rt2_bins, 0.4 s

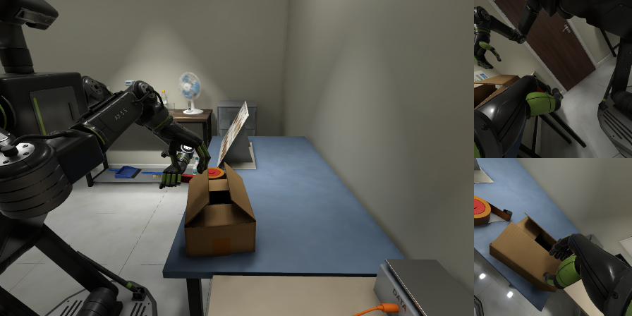R 473 -46 218, 0 -1 -100, 96 28 0, 40, tips 15 19 124, 21 74 125, 4 74 125, -12 75 121, -27 77 109. L 305 222 -14, -10 -51 -86, 13 85 -52, 0, tips 38 -66 103, 20 -39 76, 5 -38 76, -10 -35 74, -24 -36 74. Base. Camera 635 -676 498, -4 93 -37, 100 4 0

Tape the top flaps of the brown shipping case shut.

0 128 129 128 128 128 129 82 128 118 128 128 138 128 128 137 128 128 138 128 129 136 129 128 129 148 127 130 129 255 127 131 128 129 126 124 128 126 124 127 126 122 128 125 122 128 128 128
